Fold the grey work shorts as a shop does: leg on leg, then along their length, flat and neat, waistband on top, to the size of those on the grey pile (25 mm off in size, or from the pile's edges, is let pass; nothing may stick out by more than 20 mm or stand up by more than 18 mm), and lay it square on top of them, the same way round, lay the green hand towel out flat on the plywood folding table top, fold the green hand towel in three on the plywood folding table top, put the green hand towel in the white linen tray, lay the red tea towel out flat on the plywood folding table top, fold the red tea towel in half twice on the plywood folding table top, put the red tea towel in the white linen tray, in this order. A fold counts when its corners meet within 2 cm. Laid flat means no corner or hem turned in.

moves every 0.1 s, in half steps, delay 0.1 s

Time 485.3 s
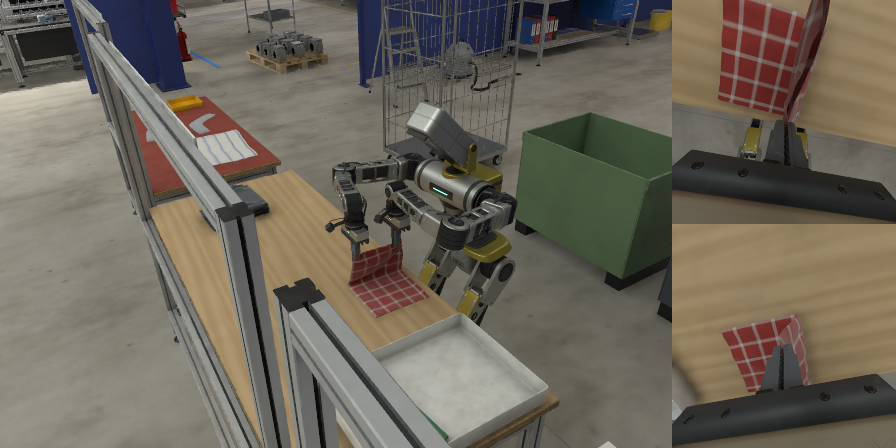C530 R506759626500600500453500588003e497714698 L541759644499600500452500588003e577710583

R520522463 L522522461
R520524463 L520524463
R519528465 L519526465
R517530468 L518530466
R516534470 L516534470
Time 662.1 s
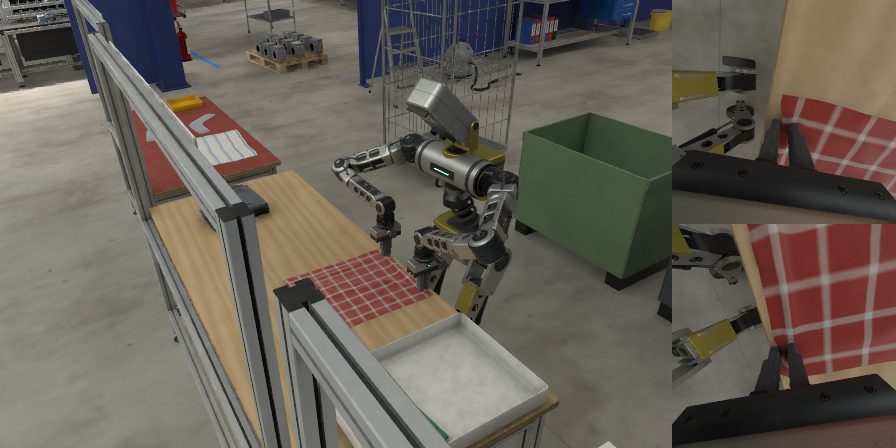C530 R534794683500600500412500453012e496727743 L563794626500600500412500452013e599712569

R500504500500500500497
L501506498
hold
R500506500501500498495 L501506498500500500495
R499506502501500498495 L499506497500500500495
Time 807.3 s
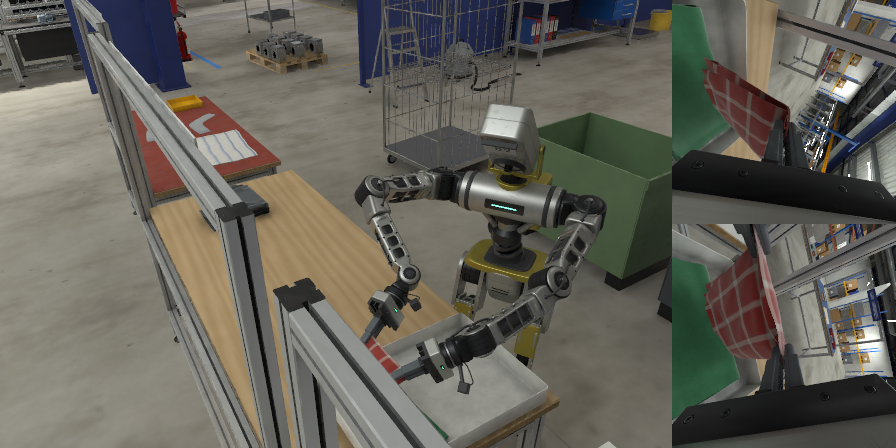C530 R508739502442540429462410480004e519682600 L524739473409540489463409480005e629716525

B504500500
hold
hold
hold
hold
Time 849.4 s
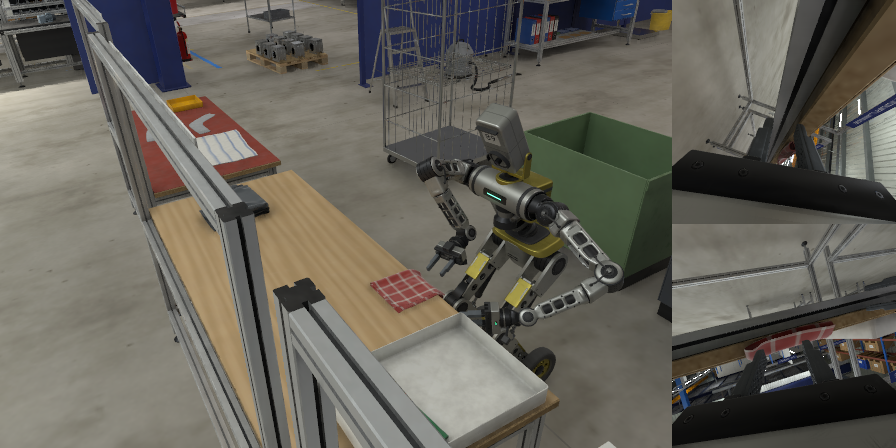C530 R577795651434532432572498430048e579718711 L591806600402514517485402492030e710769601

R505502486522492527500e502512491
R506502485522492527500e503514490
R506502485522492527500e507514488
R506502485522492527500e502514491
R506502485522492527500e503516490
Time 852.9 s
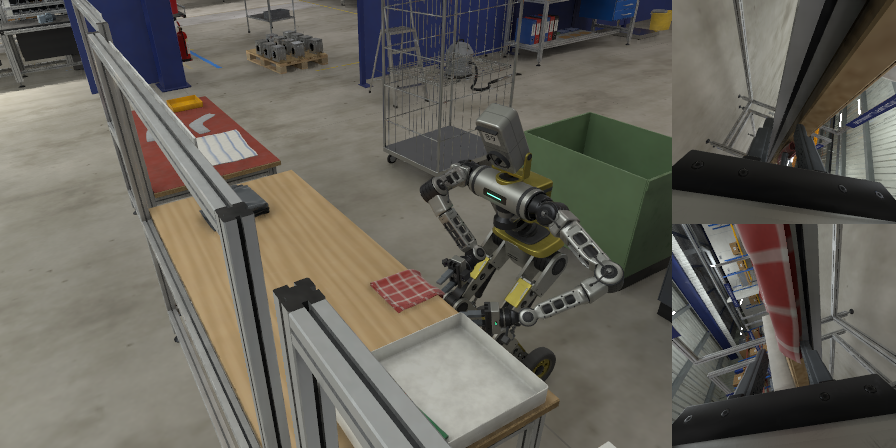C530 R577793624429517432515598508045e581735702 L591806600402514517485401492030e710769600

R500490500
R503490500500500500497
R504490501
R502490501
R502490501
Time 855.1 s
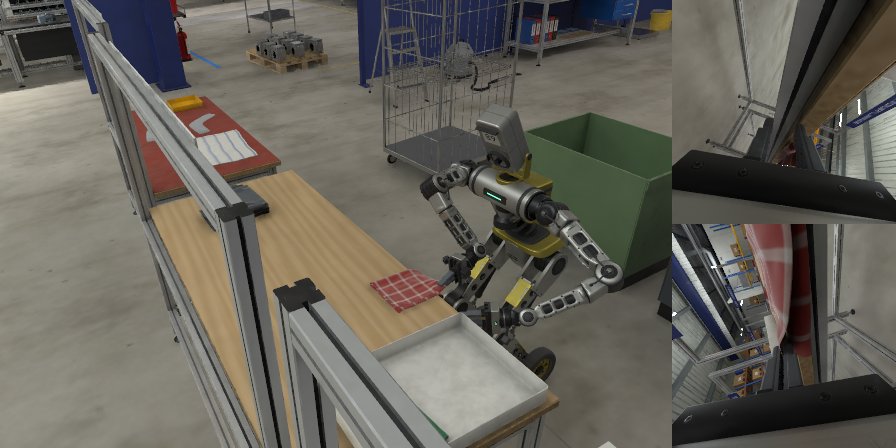C530 R577790624428517432515598508002e582733702 L591806600402514517485401492030e710769600

hold
hold
hold
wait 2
R499486502493502492500
R497472500489506484500
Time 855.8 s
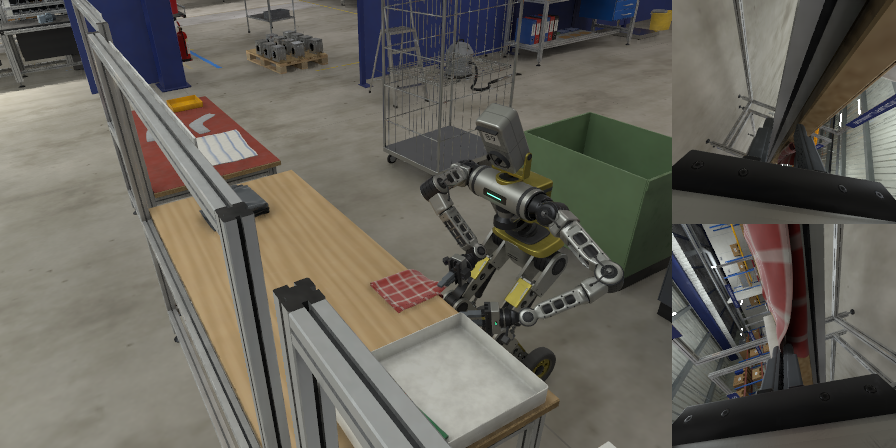C530 R578791624428517432516598508002e582733702 L591806600402514517485401492030e710769600

R494468501488508479500
R494470501488508479500e478496519
R493470502487510480500e478498519
R492470504487510480500e482494517
R491472506486510479500e485490516
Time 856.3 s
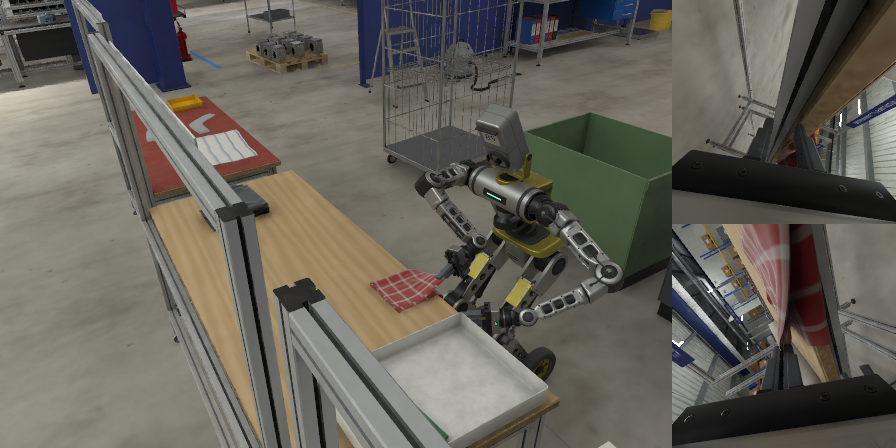C530 R576782625427523436535594494002e577731706 L591806600402514517485402492030e710769600

R490474507486510479500
R488474509487510480500
R487474510487510480500
R484474511486512479500
R483476512484512481500
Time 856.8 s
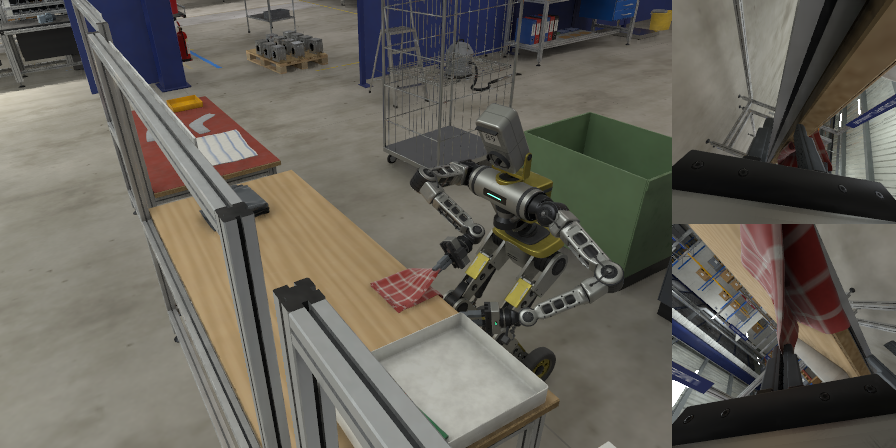C530 R573775627426530440551583478002e573729711 L591806600402514517485401492030e710769600

R484476515486510482500
R482478517487510480500
R482478514486512479500
R482482514486512479500
R481484516486512482500
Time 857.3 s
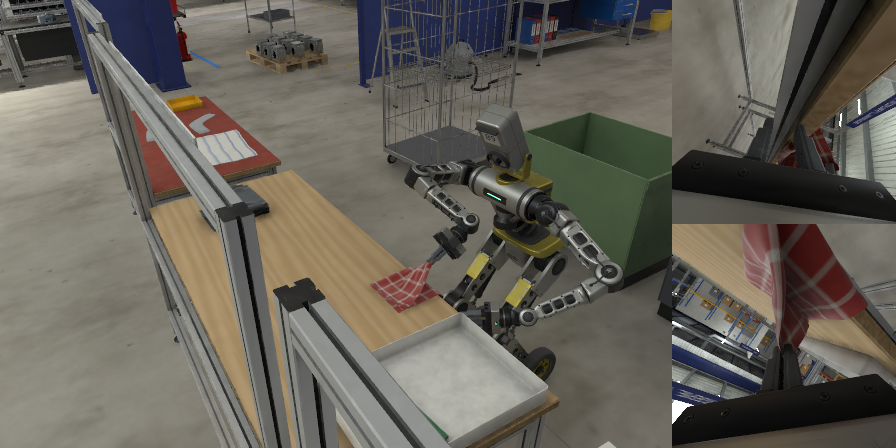C530 R568768631426536443562568461002e568728717 L591806600402514517485401492030e710769600

R482484517486514482500
R484484515486514482500
R481486516488514483500
R480486517488516483500
R480486517486516482500e485514516
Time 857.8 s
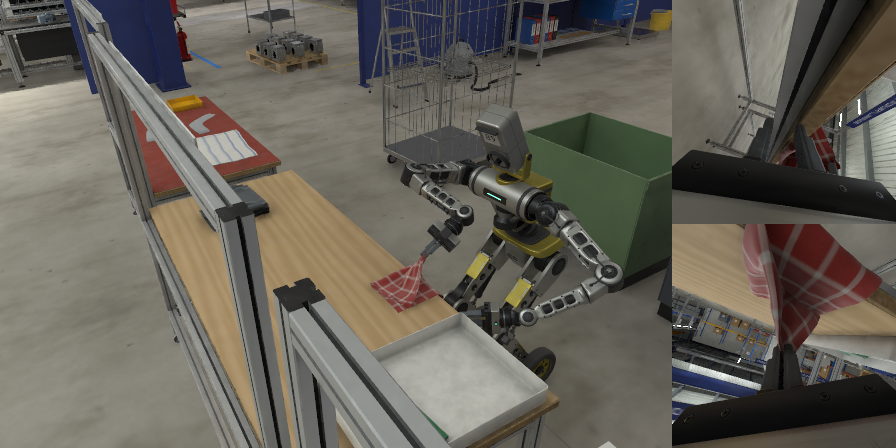C530 R563764636425541448566551445002e564728723 L591806600402514517485401492030e710769600

R481488518486514482500e486512519
R480488520485514484500
R481488518485514484500
R481492518486514482500
R480494520488516483500
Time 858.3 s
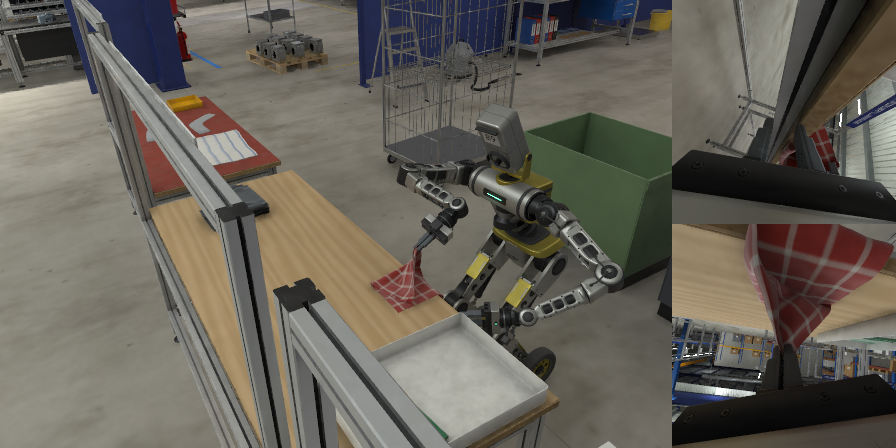C530 R557761641426547452565531430002e560730728 L591806600402514517485402492030e710769600

R480494520488516483500
R479494522485516484500
R480494523484516485500
R480496523486516485500
R482496521486516485500
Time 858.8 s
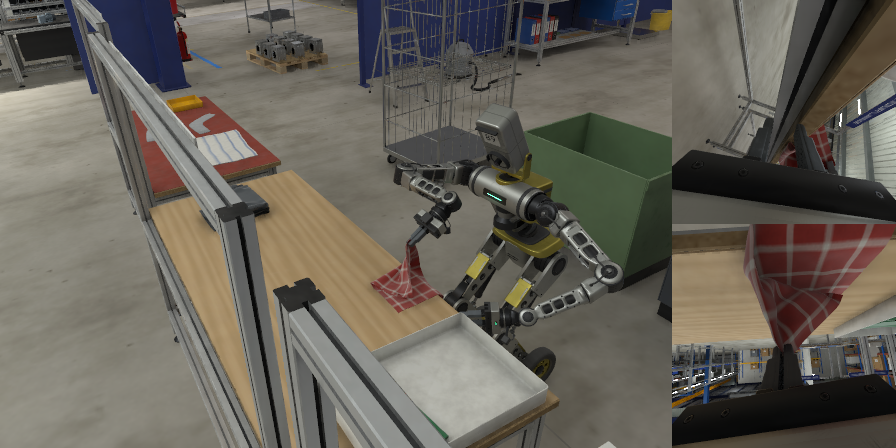C530 R552759647427552457556511418002e557732733 L591806600402514517485401492030e710769600

R480498523486518485500
R480498523486516485500
R479498524486516485500
R483498522485516486500
R489500514492510491500
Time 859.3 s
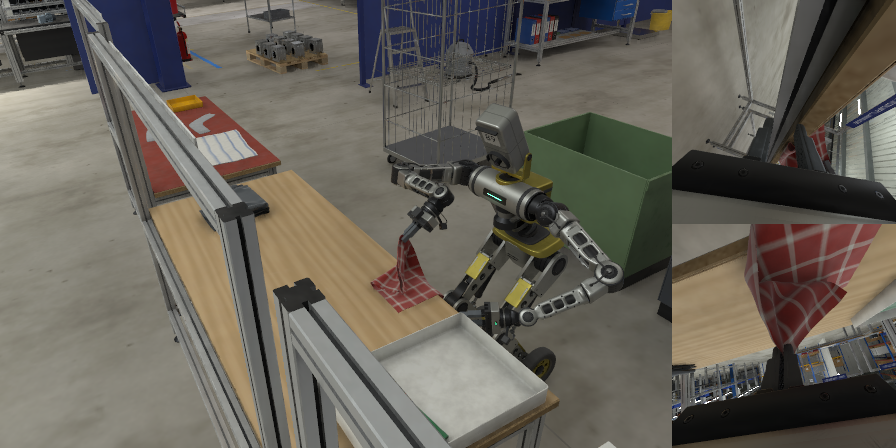C530 R546758654428558461543492410002e555735739 L591806600402514517485401492030e710769600

hold
hold
hold
hold
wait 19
L494484511500498500505
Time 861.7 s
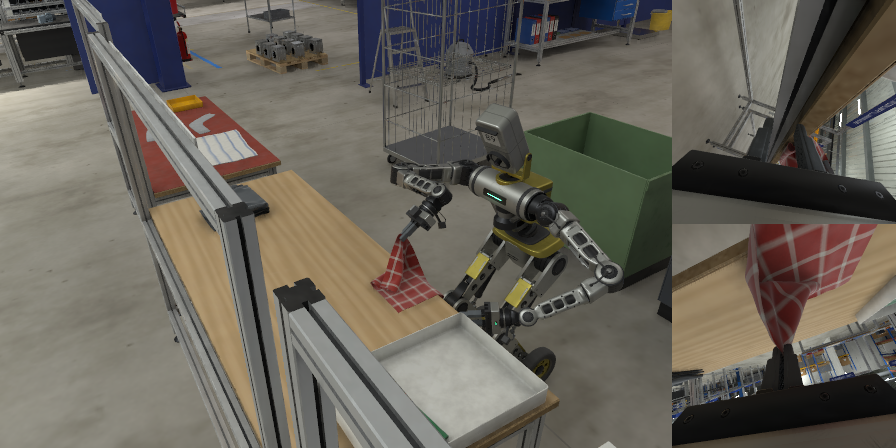C530 R546759655429559461540489409002e554736741 L591806600402514517485401492030e710769600

L488466523500494500511e504488498
L487462528498492499500e503492500
L486466529498494499507e503502502
L482474534500494500500
L480480537500492500500
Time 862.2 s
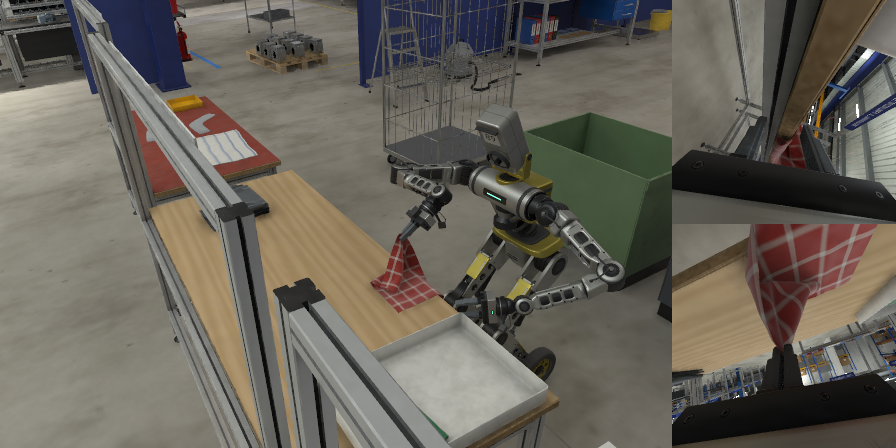C530 R546759655429559461540489409002e554735741 L588799605402514512485402492048e711768601

L477490538500490497500
L474496535499490494500
L471500533499488494500
L468500533501488496500e465592554
L465498531e457576548
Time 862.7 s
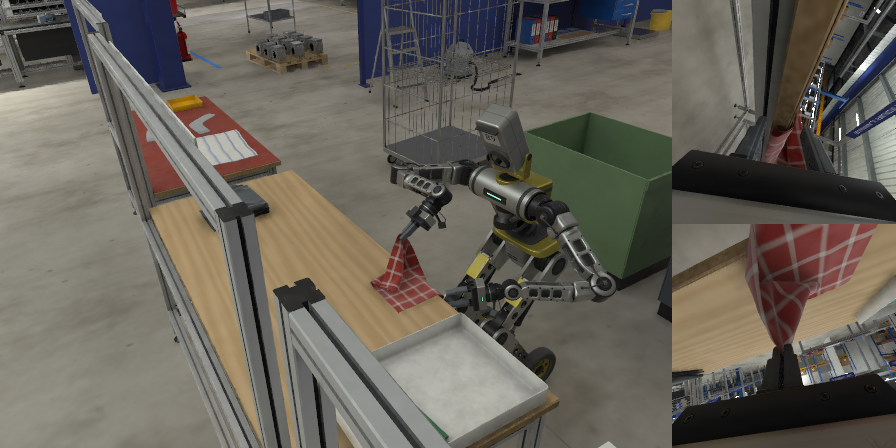C530 R546759655429559461540489409002e554735741 L581796615402518503482402491048e707788609

L464496528500498500500e457550531
L477498518
hold
hold
hold
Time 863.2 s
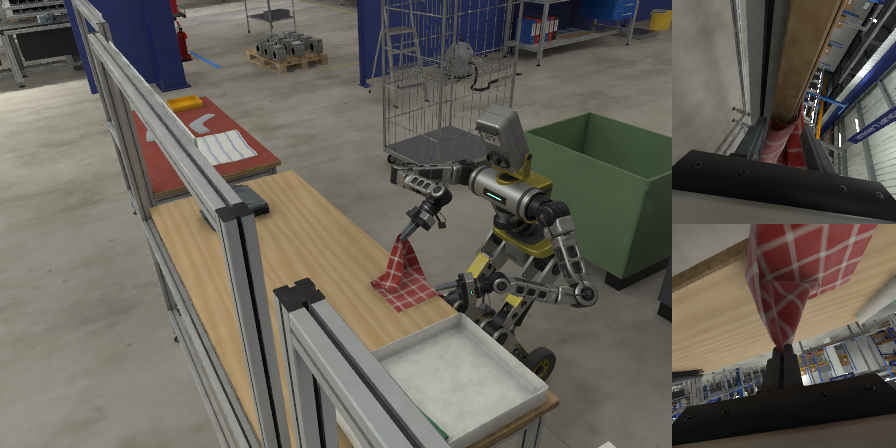C530 R546759655429559461540489409002e554735741 L575796621402518500482402490048e699800617

L503494500500500500495
L503490500500500500490
L504490501
L508488503500500500495
L508490506
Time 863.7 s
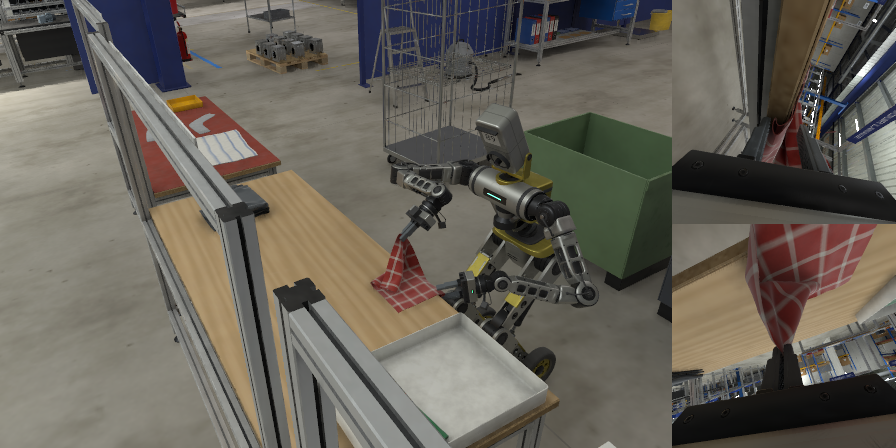C530 R546759655429559461540489409002e554735741 L575794621402518500482402490033e700799616

L506490505500500500493
L506490505
L508490503
hold
hold
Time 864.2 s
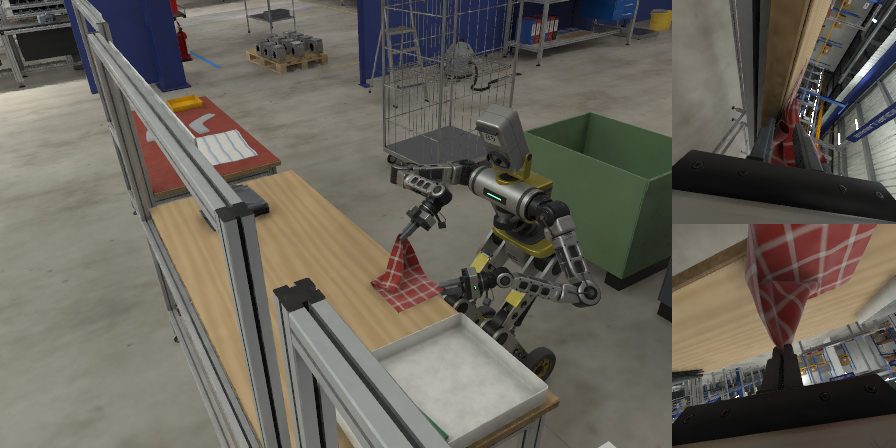C530 R546759655429559461540489409002e554735741 L577791622402518500482402490026e701799616

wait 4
L498498499
hold
L500500500
hold
L500500500500500500495
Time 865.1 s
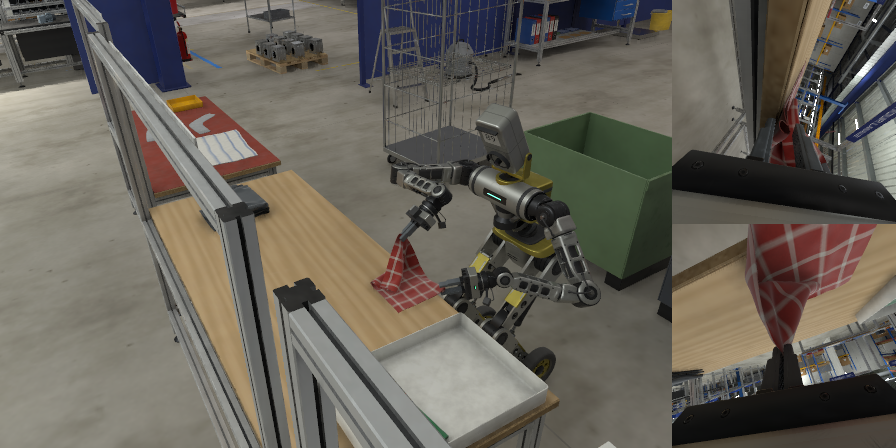C530 R546759655429559461540489409002e554735741 L577791622402518500482402490026e701798616

L500502500
L502504501500500500493
L502504501
L502502501500500500494
L500504500
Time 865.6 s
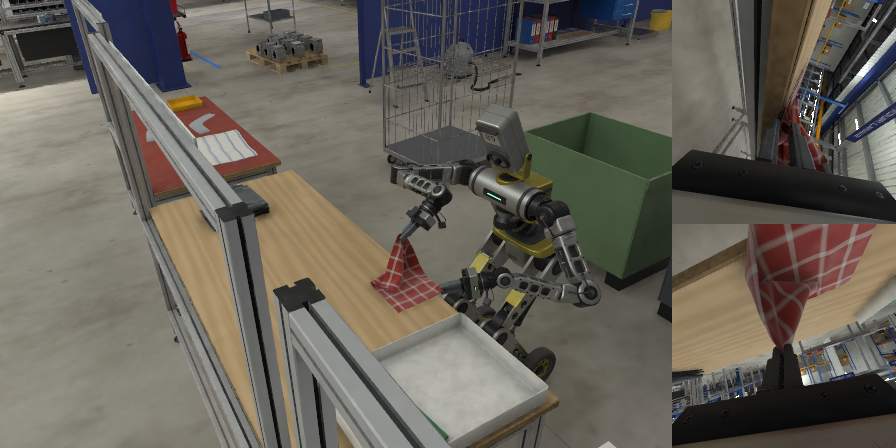C530 R546759655429559461540489409002e554735741 L577792622402519500482402490010e701799616

L500504500500500500495
L502504501500500500495
L502504501
hold
L500502500
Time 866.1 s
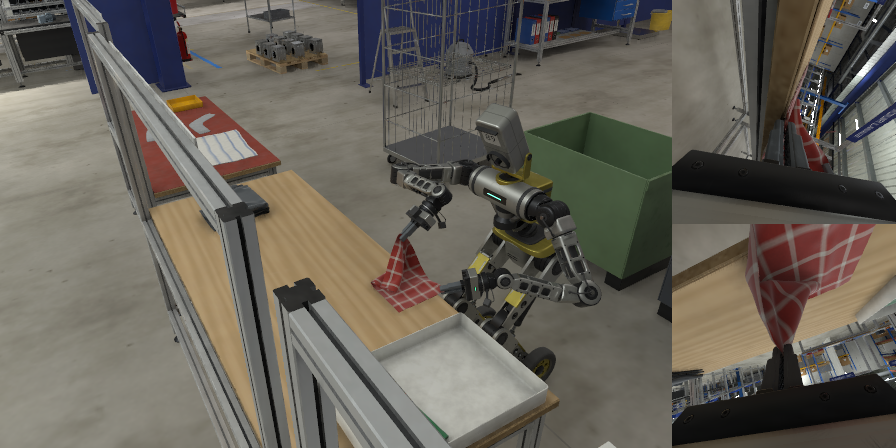C530 R546759655429559461540489409002e554735741 L578793623402519500482402490004e702799617

L500502500500500500490
hold
hold
L499494502498500503515
L499490502495498506523e497516518
L497490500494496511500e499526529
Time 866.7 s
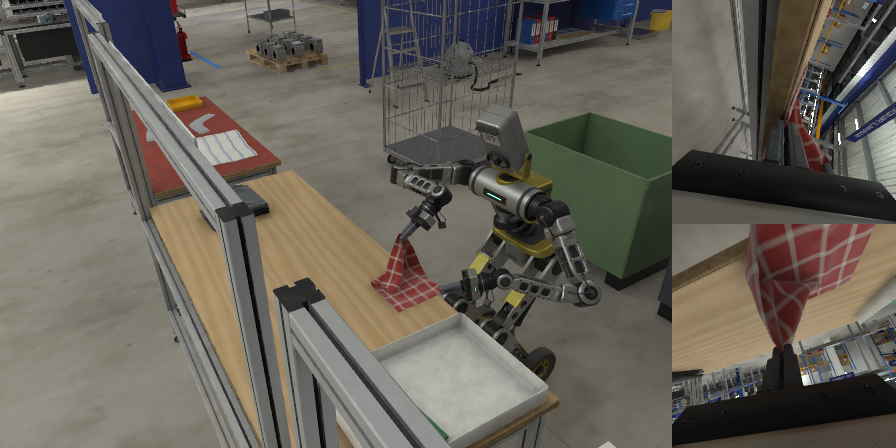C530 R546759655429559461540489409002e554735741 L578793623402518500483402491012e702799617

L499494502492496514505e501528536
L500498500492496514500
L500500500492496514503e503526537
L499502502491496516500
L499502502491496516503
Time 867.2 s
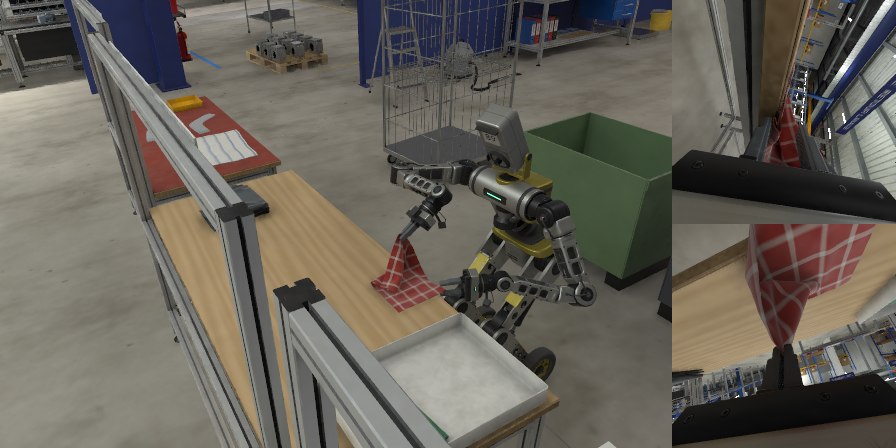C530 R546759655429559461540489409002e554735741 L577791623400505496495400497035e702806626

L499502502492496514500
L499504502492496514500
hold
hold
hold
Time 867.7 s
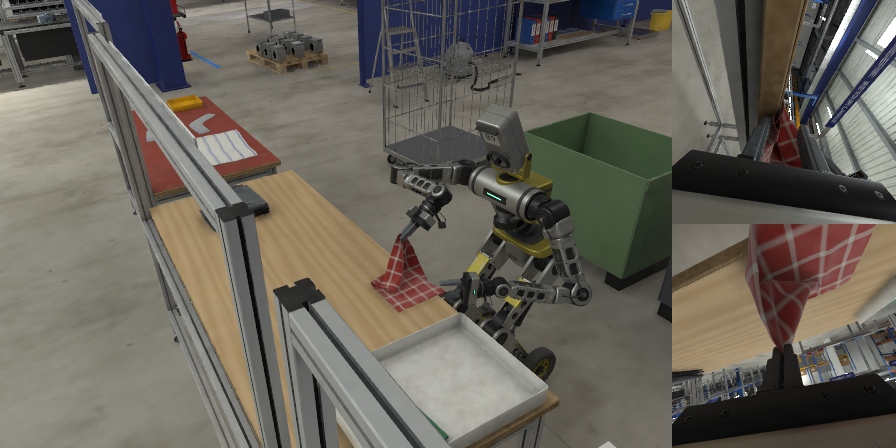C530 R546759655429559461540489409002e554735741 L577792623401493493507400504038e702810633

L502496501497500508500
L503490502495498514500
L503490502494498515500
L504490501492498517500
L506490502492498517500
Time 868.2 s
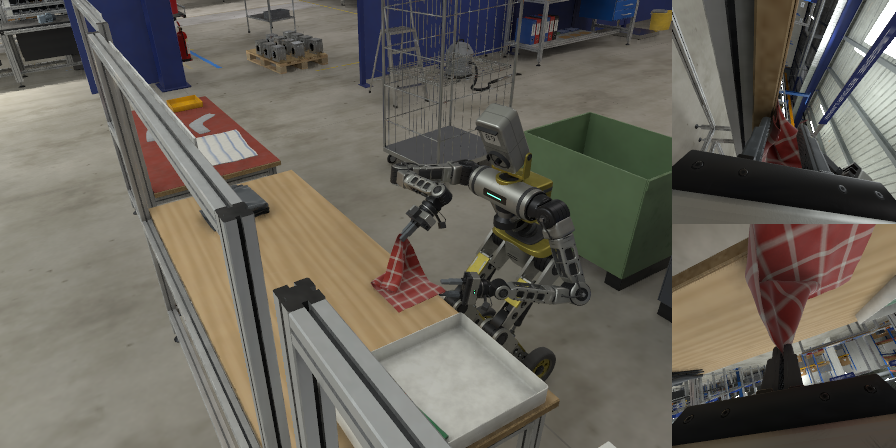C530 R546759655429559461540489409002e554735741 L578790624402484492515401508038e702811635

L505488504494496515496
L505488504492496514500e500504507
L506490502492498514500e502498497
L504496501e502498497
hold
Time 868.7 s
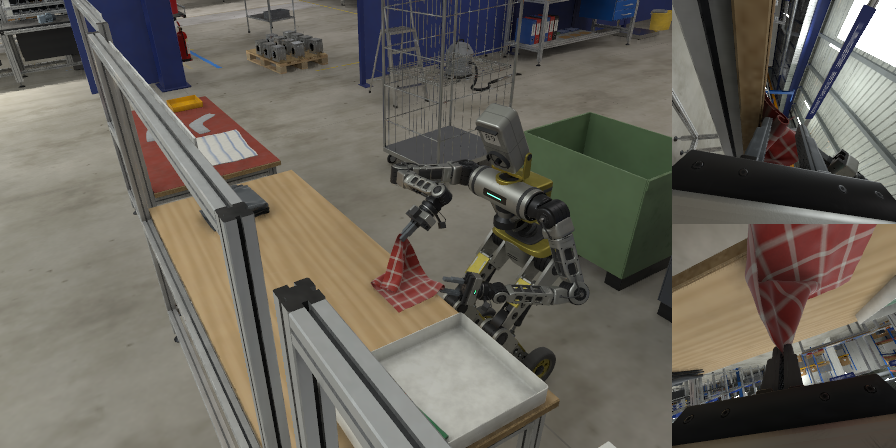C530 R546759655429559461540489409002e554735741 L579787624405469491529406515034e702813638

hold
hold
L496498505500496503500
L490500510502492501500
L488502513502492501500
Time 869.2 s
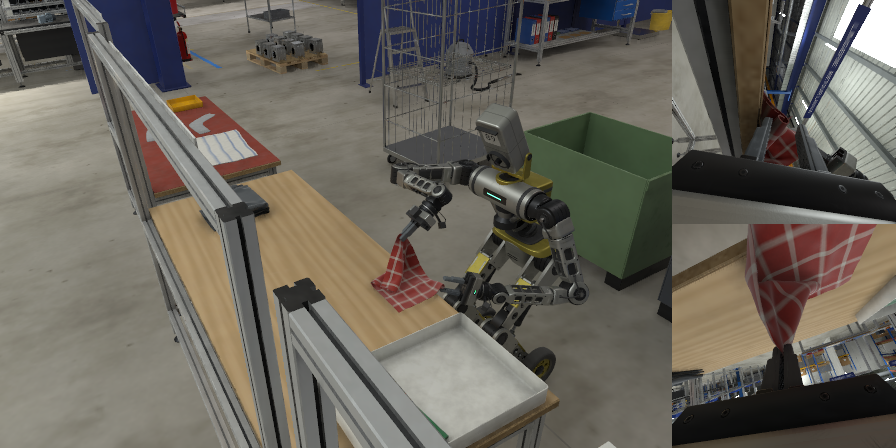C530 R546759655429559461540489409002e554735741 L579787625406468491530406516034e702813639

L488500513503492502503
L489500512503492502500
L490500513502492501500
L494500508
hold
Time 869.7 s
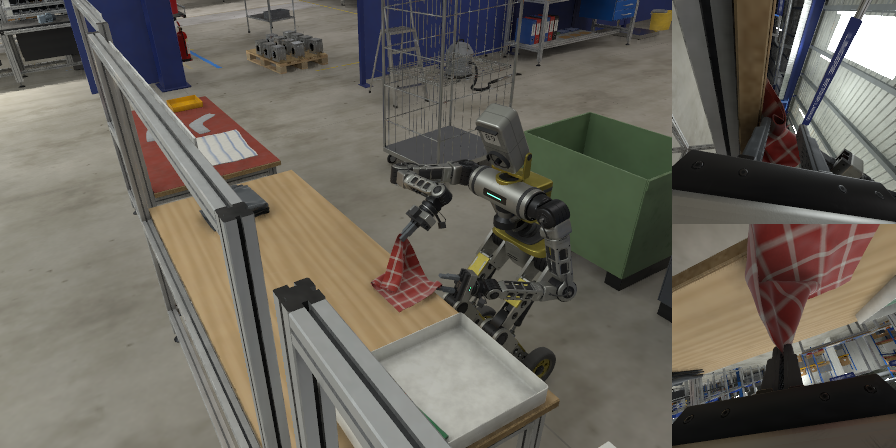C530 R546759655429559461540489409002e554735741 L576787628407467482531406516037e696819652

hold
hold
hold
L503500492
L505500484e506496482
L504502481e506494479
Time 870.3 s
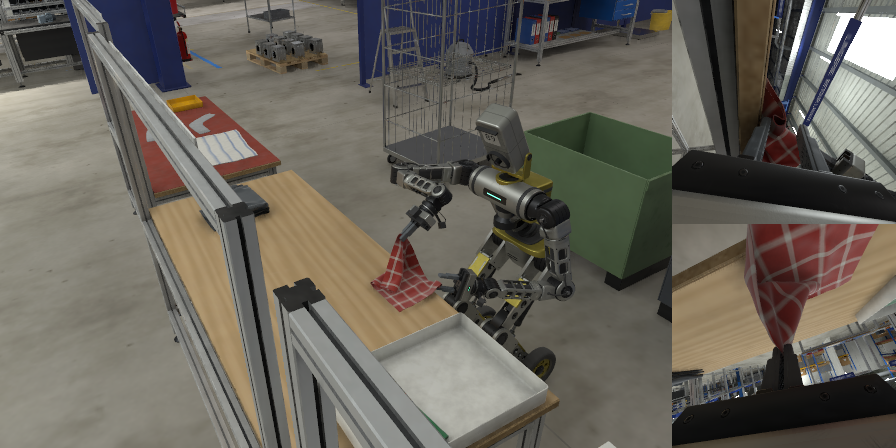C530 R546759655429559461540489409002e554735741 L576787628408467482531406516037e696819652

L506502482e507494480
L506500482e507494480
L505500484501498498500e506494482
L503500490e503496490
L500500497500500500500e501498498
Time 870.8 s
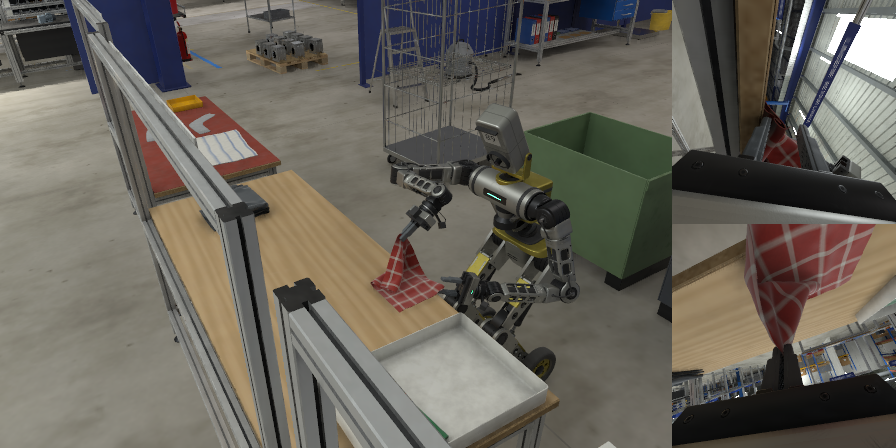C530 R546759655429559461540489409002e554735741 L577787623407467481530406516037e698817646

hold
L500500500
L502502501501500498503
L506506502506500492500
L509508504509500484500
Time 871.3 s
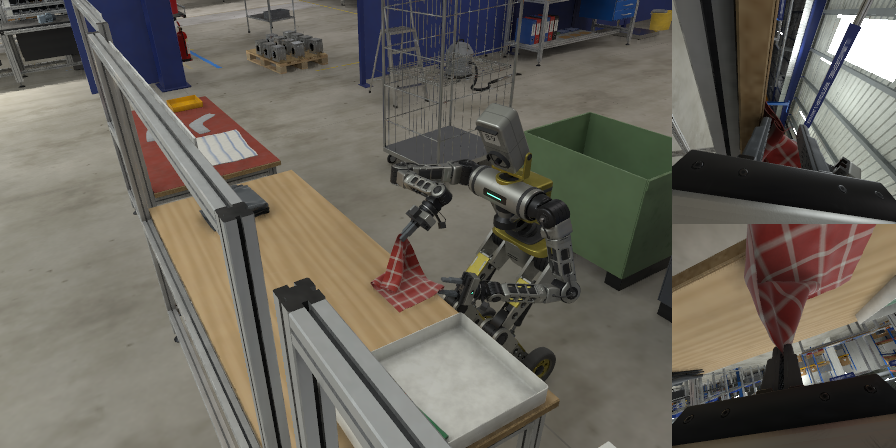C530 R546759655429559461540489409002e554735741 L577787623407468481530406516040e698817646

L506510505510500480500
L503512502510500480505
L500512500512500481500
L500514500512500481503
L498516499510500480500
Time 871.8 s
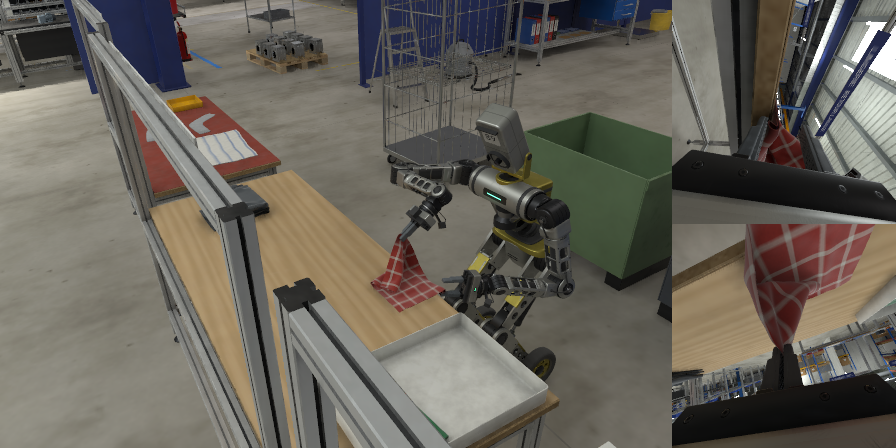C530 R546759655429559461540489409002e554735741 L579790623403486479513401507045e697819658

L497516498510500480500
L495516496510500480500
L492518497512500481505
L489514494509500484500
L486508492507500488500
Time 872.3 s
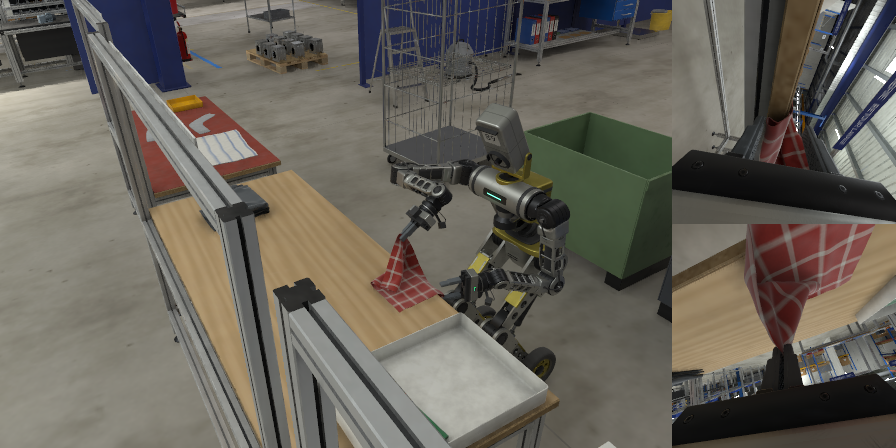C530 R546759655429559461540489409002e554735741 L578795623403506479494400496053e690821664

L484502491503500492500
L484500491
L489500494
hold
hold
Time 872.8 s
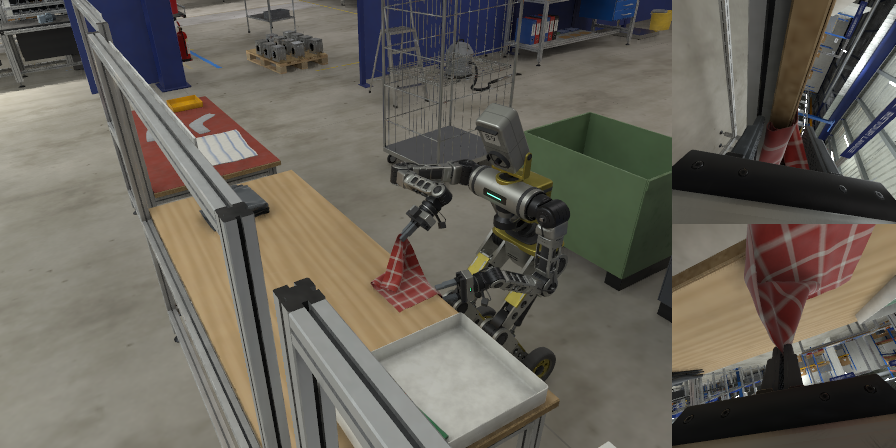C530 R546759655429559461540489409002e554735741 L574796621403513479488401494053e684821663

hold
L494500498504500495503
L491500496507500488500
L489500494508500486500
L494500495508500486500
L497498498506500489500
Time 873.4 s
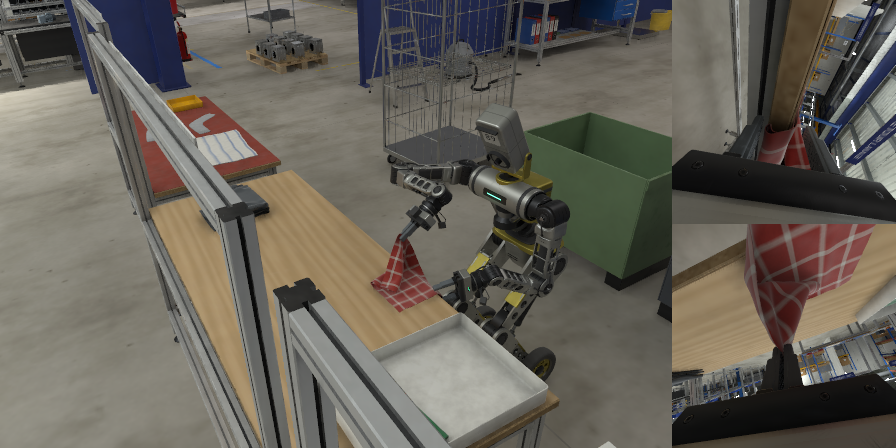C530 R546759655429559461540489409002e554735741 L572796620404520480481402490056e679821662

L502494501502500497497
L508494503
L509494504498500503496
L511494506494500508500
L512488507493500512496
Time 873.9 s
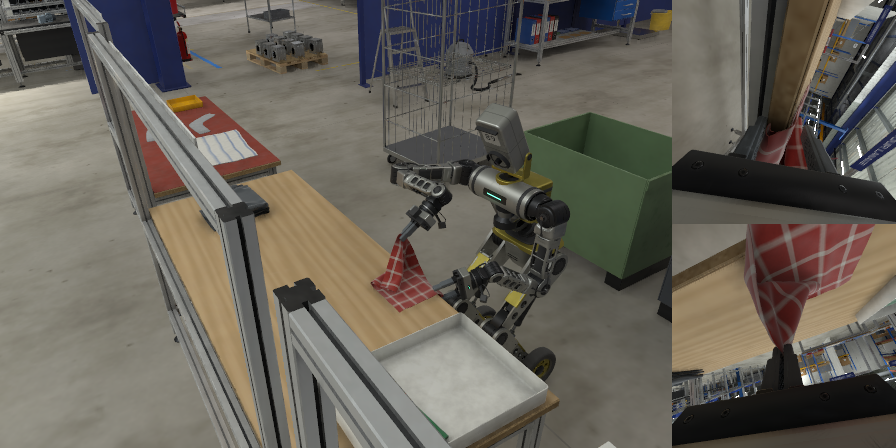C530 R546759655429559461540489409002e554735741 L573795620405525480477403488049e678821661

L512486507494500515500
L511492506492500514497
R500500500 L508494506492500514500
L508492506492500514500
L506492505491500516500
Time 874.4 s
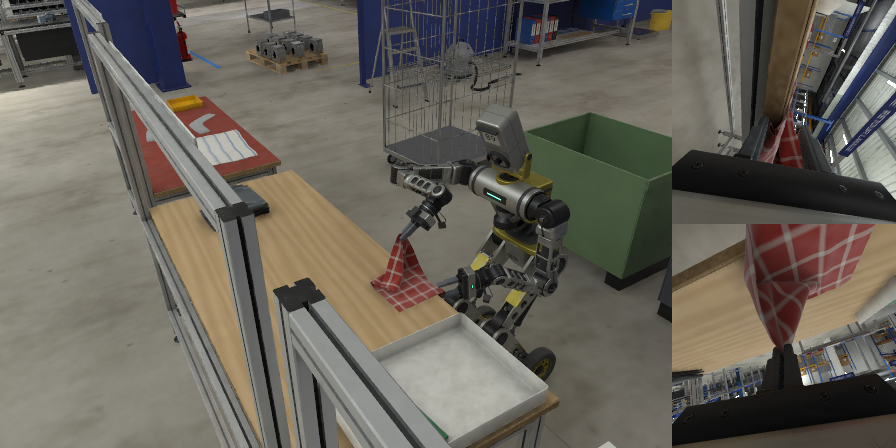C530 R546759655429559461540489409002e554735741 L576793622403511479490401495042e685821663

L506492502491500516496e524500498
L506492502492500517500
L505490504492500517500
L505492504491500516500
L503492502491500516500
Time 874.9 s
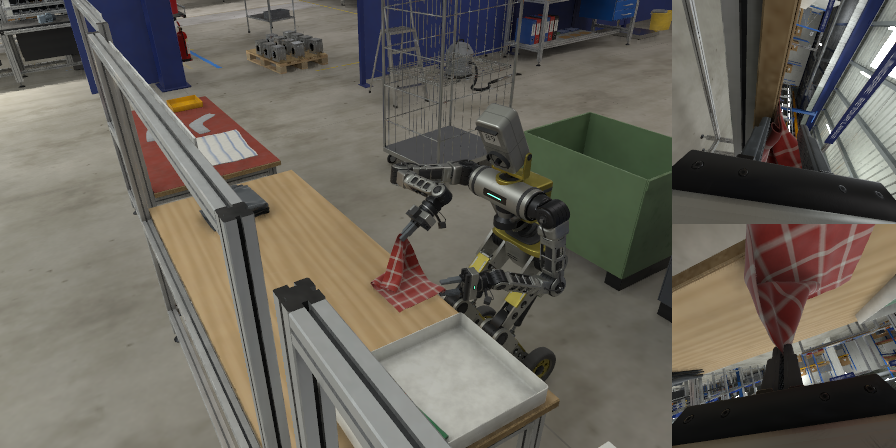C530 R546758655429559461540489409002e554735741 L578790623403494479505400502038e692821662

L503492502491500516500
L503494502491500516497
L502494501494500515500
L502494501494500515500
L502494501491500516500
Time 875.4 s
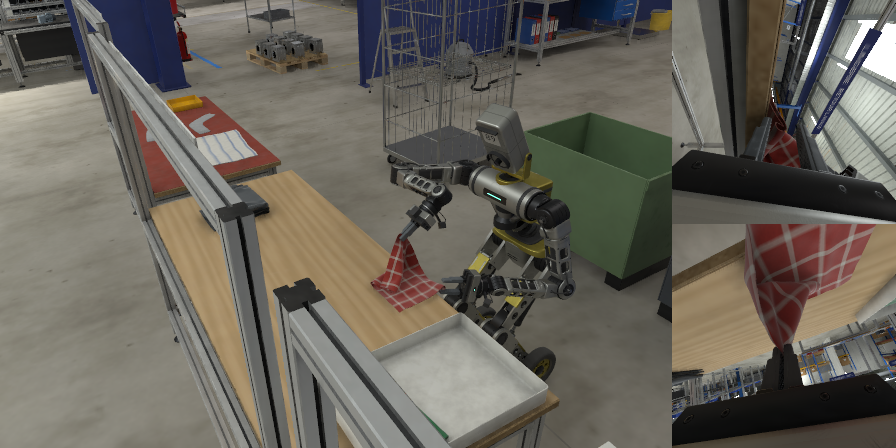C530 R546758655429559461540489409002e554735741 L578788623405478479520403511035e698819654

L501496498491500516500
L501498498
hold
hold
hold
